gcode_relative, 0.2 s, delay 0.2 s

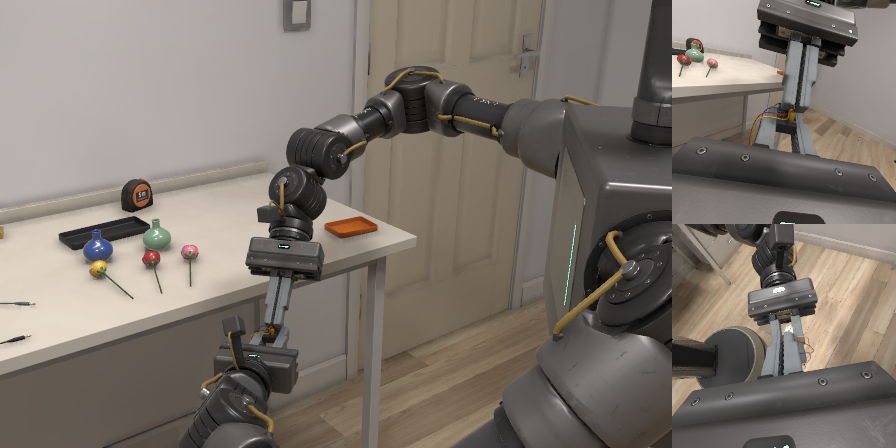R 515 -134 70, 0 72 -70, 100 0 0, 3. L 519 -147 35, 0 -100 0, -100 0 0, 20. Camera 244 849 608, 17 -92 -35, -98 -19 2

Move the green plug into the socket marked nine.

T1 G91 G1 X0.3 Y0.2 Z1.1 A0.0 B0.0 C0.0 S0.0
T2 G91 G1 X0.0 Y0.0 Z0.0 A0.0 B0.0 C0.0 S8.5
